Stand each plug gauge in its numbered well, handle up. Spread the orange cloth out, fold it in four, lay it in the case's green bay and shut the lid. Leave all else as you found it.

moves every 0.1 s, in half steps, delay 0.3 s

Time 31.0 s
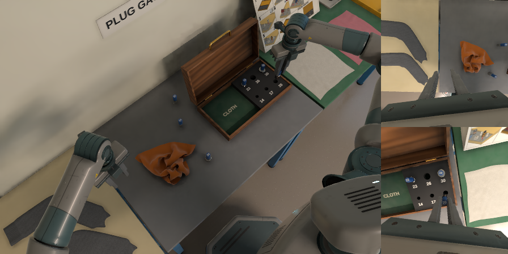C564 R591771444500600499594500535017e661696397 L436738318500600500564500577040e415682235

hold
hold
hold
hold
hold
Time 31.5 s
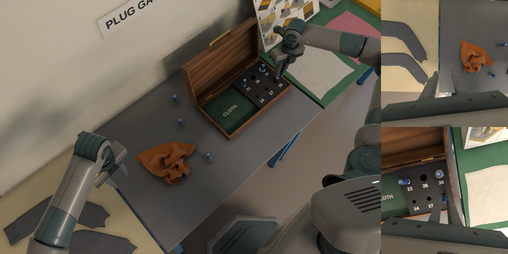C564 R591777445500600500594500535017e661698397 L436738317500600500563500577040e415682235

R499496496
hold
hold
R499496498
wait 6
R501500496
R501502496
R502508494
R499510496
R499512496
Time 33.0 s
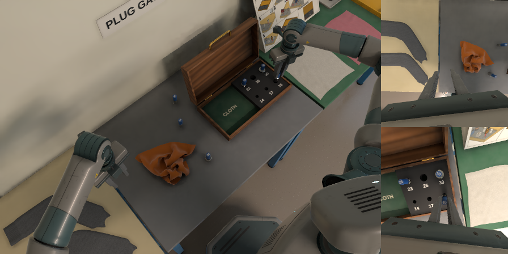C564 R591777445500600500594500535017e661698397 L436738317500600500564500577040e415682235

R499512498
R501512498
R501512498
R501512498
R501512496
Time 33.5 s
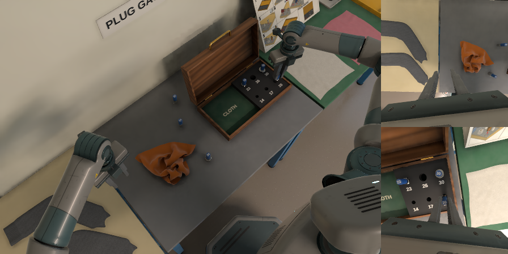C564 R591779445500600500594500535017e661698397 L436738317500600500563500577040e415682235

R501512496
R501510498
R501506498
hold
hold
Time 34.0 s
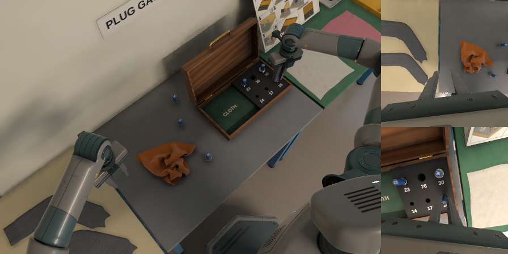C564 R591782445500600500594500535017e661699397 L436738317500600500563500577040e415682235

R499500498500500500519
hold
hold
hold
R501490496
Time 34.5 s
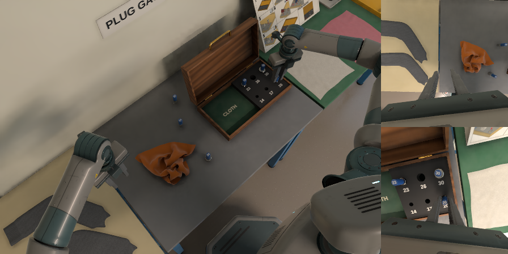C564 R591783445500600500594500535035e660700398 L436738317500600500563500577040e415682235

R499470496
R492448493500504500500
R466432481502512499500
R439430467504522499500
R410450452507532498500e450492527
R392470444507540498500e434502532
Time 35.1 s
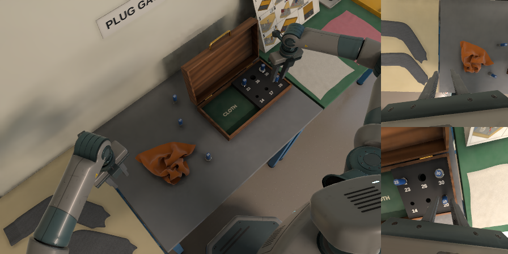C564 R591780445500600500594500535036e661699397 L436738318500600500564500577040e415682236

R381488437507544498500
R377494435507546498500
R378498434507544498500
R378498434509544499500
R378496434509544499500
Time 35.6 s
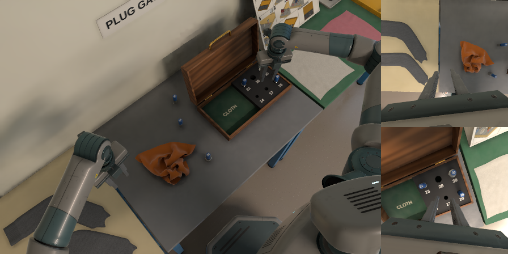C564 R574772436501600504599498514036e652698402 L436738317500600500563500577040e415682236

R378496434509546499500
R377496435509546499500
R377498435509546499500
R379498436509546499500
R380498434509546499500e355510502
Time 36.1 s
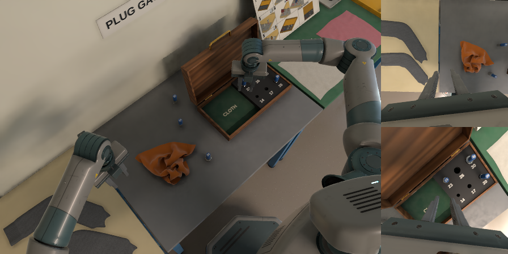C564 R549771424505600509598497483036e631702408 L436738317500600500564500577040e415682236

R380496434509544499500e356512494
R380496434509544499500e352508486
R379498436507544498500
R378498442509544499500e350496471
R373498463508540500500
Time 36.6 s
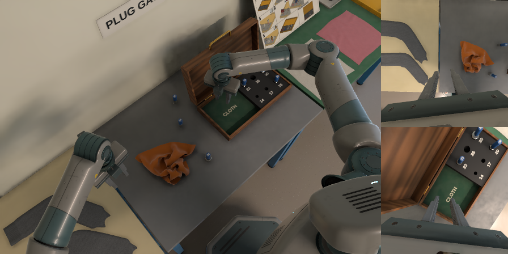C564 R525771411510599512588497453036e603705410 L436738317500600500564500577040e415682235

R373498491508536500504
R382498531504526501500
R393500564504516501503
R406500590
R417500600
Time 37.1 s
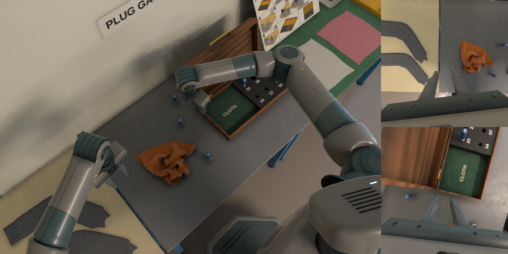C564 R500771402515598513570499429040e574705404 L435738317500600500564500577040e415682235

R434500593
R450498575
R472498550
hold
hold
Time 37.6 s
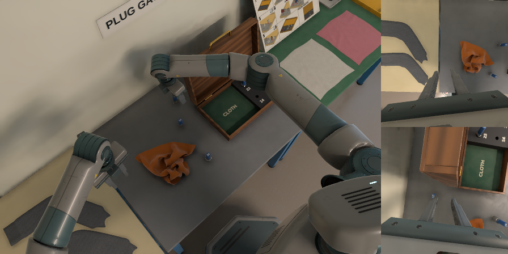C564 R480772417517598512565499424043e554702395 L435738317500600500563500577040e415682235

hold
hold
R502498499500500500500
R502498499
R502502499
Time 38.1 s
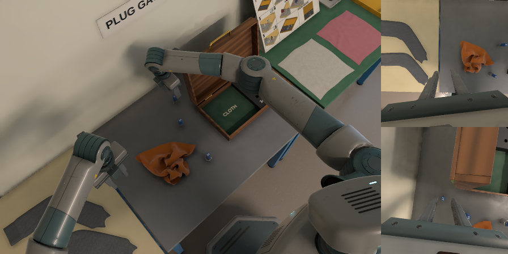C564 R476772423516598513565500424043e548701391 L435738317500600500564500577040e415682235

R501516502
R501534504
R501550504
R501558502
R502556501
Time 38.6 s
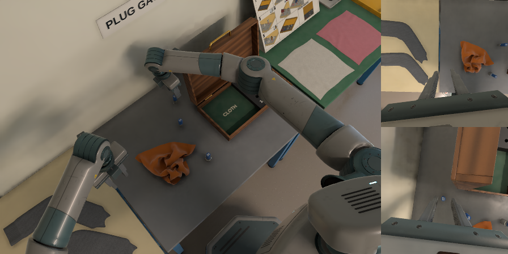C564 R476773423516598513565500424043e548701391 L435738317500600500563500577040e415682235

R502548499
R502530499
hold
hold
R502500499500500500466
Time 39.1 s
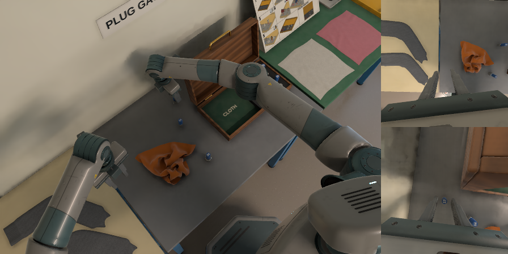C564 R476783424516598513565499424043e546707389 L435738317500600500563500577040e415682235

hold
hold
hold
hold
hold
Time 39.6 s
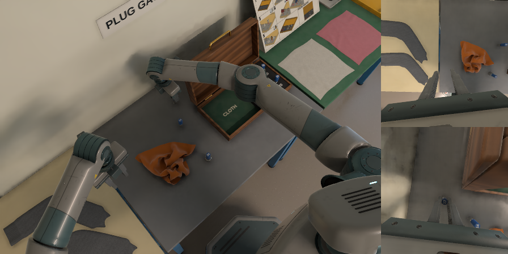C564 R476785424516598513565500424017e545708388 L435738317500600500564500577040e415682235

hold
hold
R506500500
R508500500
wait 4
R502474499
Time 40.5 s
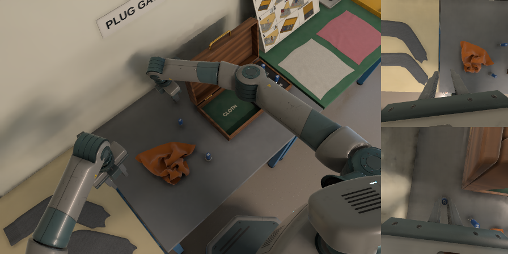C564 R476785424516598513565500424016e546708388 L435738317500600500563500577040e415682235

R503446497499500502500
R507406490
R517386478499498502500
R537396453500494500500
R558424426500488500500
R577458404499486498500
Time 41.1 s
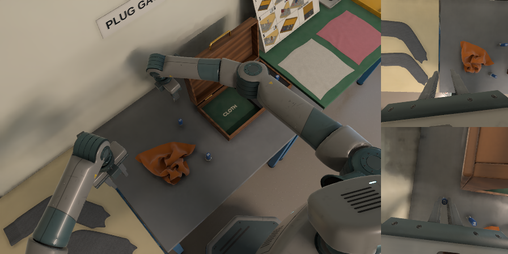C564 R476779424516598513565500424016e548705390 L435738317500600500564500577040e415682235

R588480395498484499500
R604492406499482498500e592498541
R619498425499480498500e602490542
R631500461497480497500
R639500496496482499500
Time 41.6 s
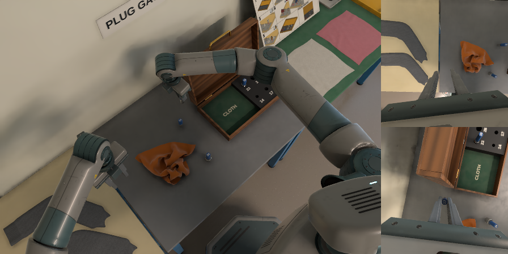C564 R486765410514598516571502429016e563699400 L435738317500600500563500577040e415682235

R640500528496482499500
R638500546498482499500
R636500556499482498500
R635498558499484498500
R632498559499484498500
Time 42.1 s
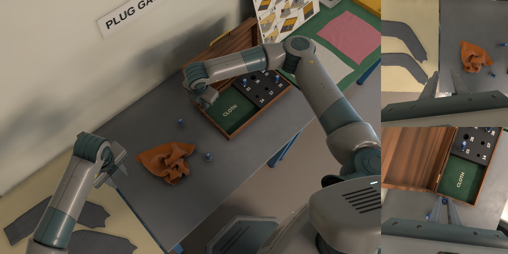C564 R511765404511598517579501439016e587698408 L435738317500600500563500577040e415682235

R632498559500484500500
R632498559500482500500
R634498560500482500500
R632498559501484498500
R632500559501484498500
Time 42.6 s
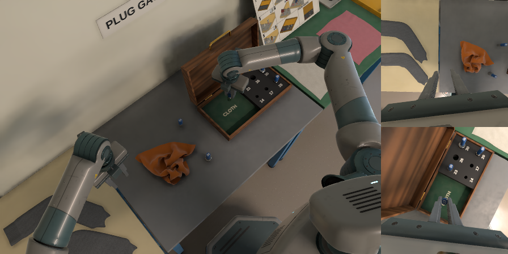C564 R537765415510598518586500449016e615696411 L436738317500600500563500577040e415682235

R631500559501484498500
R627502557501484498500
R609520548500486500500
R585542536500490500500
R554560523
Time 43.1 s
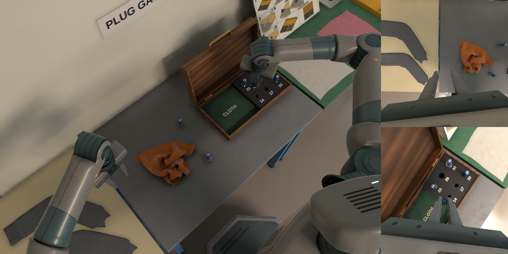C564 R564765428508598519592500460016e643695406 L436738317500600500563500577040e415682235

R526562510502496499500
R510546503
hold
hold
R501500496499500502500
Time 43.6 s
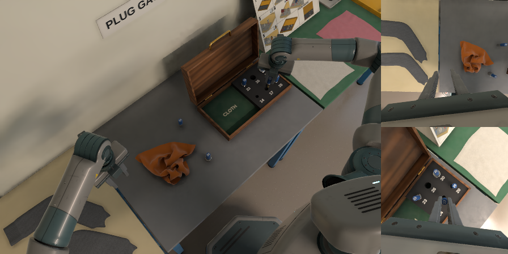C564 R580774436507598519594500466016e656696400 L436738317500600500563500577040e415682235

hold
hold
hold
hold
hold
